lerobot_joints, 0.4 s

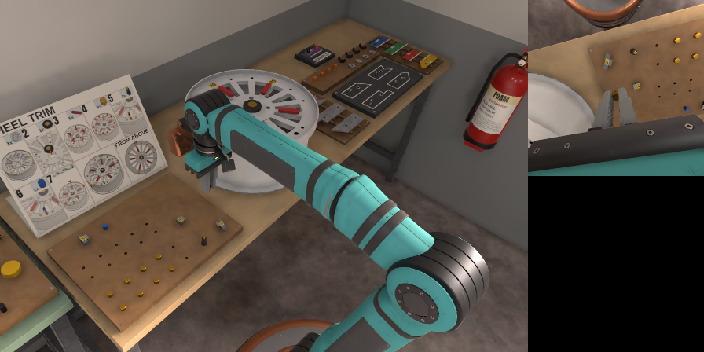R joints 0 -17 112 0 84 -5, 486 5 154, 1 1 -100, -10 100 1, 11. Base. Camera -105 459 919, 48 -53 -70, -69 -72 8
{"j1.pos": -0.4, "j2.pos": -16.8, "j3.pos": 111.9, "j4.pos": 0.5, "j5.pos": 84.4, "j6.pos": -5.4, "grip.pos": 10, "forward.pos": 0.0, "left.pos": 0.0, "turn_left.pos": 0.0}

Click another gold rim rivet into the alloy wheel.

{"j1.pos": 12.3, "j2.pos": -10.8, "j3.pos": 101.4, "j4.pos": 0.0, "j5.pos": 89.0, "j6.pos": -18.1, "grip.pos": 0, "forward.pos": 0.1, "left.pos": 0.0, "turn_left.pos": 0.0}
